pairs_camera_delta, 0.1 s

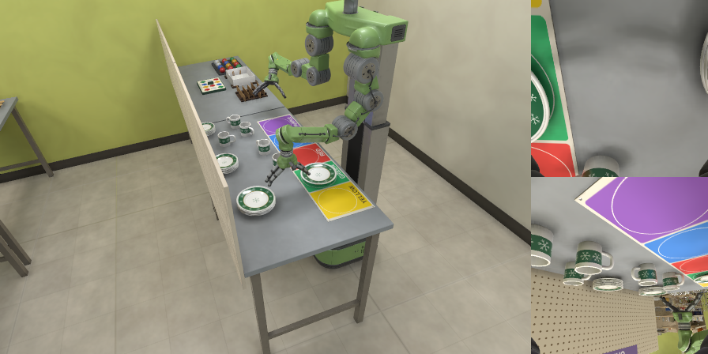R 22 -520 2218, -16 99 -4, 94 14 -30, 126, tips 18 -101 127, 18 102 128, -18 102 128, -18 -102 129. L 110 12 1658, 8 78 62, -94 27 -22, 126, tips 19 101 127, 18 -102 129, -18 -102 129, -18 102 129. Base. Camera 1919, -7 -79 -61

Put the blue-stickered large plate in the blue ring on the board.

R: position x=+0 y=+0 z=+0 rotation rx=+0.1 ry=+0.0 rz=+0.0 thumb thumb_x=+0 thumb_y=+0 thumb_z=+0 index index_x=+0 index_y=+0 index_z=+0 middle middle_x=+0 middle_y=+0 middle_z=+0 ring ring_x=+0 ring_y=+0 ring_z=+0 | L: position x=-45 y=+20 z=-20 rotation rx=-0.3 ry=-0.3 rz=+0.4 index index_x=+0 index_y=+0 index_z=+0 middle middle_x=+0 middle_y=+1 middle_z=+0 ring ring_x=+0 ring_y=+0 ring_z=+0 | base forward=+0 left=+0 turn_left=+0.0
